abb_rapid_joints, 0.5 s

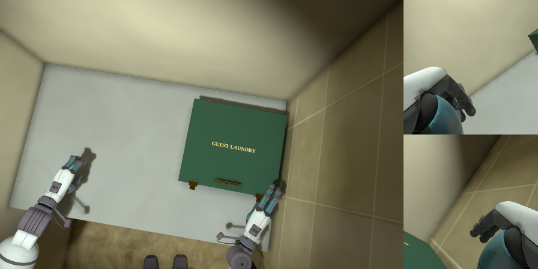R joints -12 22 8 116 -58 -37 79, 551 -509 183, 68 -45 -58, 49 -32 81, 115, tips 19 -11 152, 30 124 155, 6 124 155. L joints 17 43 -25 108 25 -36 20, 676 238 144, 40 -14 -90, -86 29 -43, 46, tips 21 -25 153, 30 -90 154, 6 -91 155. Torso joints 568. Base. Camera 629 -265 1330, 15 0 -99, -2 -100 0
T_ROB_R: MoveAbsJ [-12.5,22.3,8.1,116.0,-57.8,-36.6,78.6], vmax, fine, tool0;
T_ROB_R: g_MoveTo 115.0;
T_ROB_R: Set_thumb [19.5,-11.4,152.3];
T_ROB_R: Set_index [30.1,123.7,155.1];
T_ROB_R: Set_middle [5.6,124.2,154.6];
T_ROB_L: MoveAbsJ [17.4,42.7,-24.8,108.1,25.3,-36.5,20.4], vmax, fine, tool0;
T_ROB_L: g_MoveTo 45.7;
T_ROB_L: Set_thumb [21.3,-24.6,153.3];
T_ROB_L: Set_index [30.0,-90.5,154.4];
T_ROB_L: Set_middle [6.0,-90.9,154.6];
Set_torso [568.1];
Set_base [0.0,0.0,0.0];

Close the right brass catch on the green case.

T_ROB_R: MoveAbsJ [-11.2,21.9,8.1,114.6,-60.2,-35.7,80.5], vmax, fine, tool0;
T_ROB_R: g_MoveTo 97.9;
T_ROB_R: Set_thumb [27.5,7.3,156.2];
T_ROB_R: Set_index [30.0,123.4,155.1];
T_ROB_R: Set_middle [5.6,124.1,154.6];
T_ROB_L: MoveAbsJ [17.5,42.6,-25.0,107.8,25.4,-36.4,20.3], vmax, fine, tool0;
T_ROB_L: g_MoveTo 45.4;
T_ROB_L: Set_thumb [21.9,-24.0,152.8];
T_ROB_L: Set_index [29.2,-90.8,154.6];
T_ROB_L: Set_middle [6.1,-90.4,154.5];
Set_base [-0.1,0.0,0.0];
